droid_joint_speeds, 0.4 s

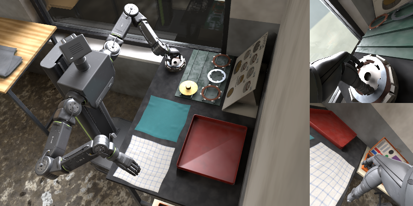R joints 38 78 -22 125 68 -81 40, 460 -332 173, 0 0 -100, 100 0 0, 81, tips 13 -10 103, 18 89 104, 3 90 105, -11 90 102, -24 88 86. L joints 56 102 -79 133 39 -78 108, 346 476 39, 2 4 -100, -47 -88 -4, 46, tips 14 3 105, 13 -74 106, 5 -37 63, -8 -34 56, -18 -33 50. Torso joints 637. Base. Camera 949 -679 1422, -35 47 -81, 90 42 -14

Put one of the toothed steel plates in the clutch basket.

[0.00, 0.00, 0.00, 0.00, 0.00, 0.00, 0.00, 0.00, 0.000, 0.000, 0.000, 0.000, 0.000, 0.000, 0.000, 0.000, 0.000, 0.000, 0.000, 0.000, 0.000, 0.000, 0.000, 0.00, 0.00, 0.00, -0.01, 0.00, 0.01, 0.00, 0.13, 0.005, -0.007, 0.002, 0.000, 0.002, 0.002, 0.000, 0.000, 0.000, 0.000, 0.000, 0.000, 0.000, 0.000, 0.000, 0.000, 0.000, 0.000, 0.000]
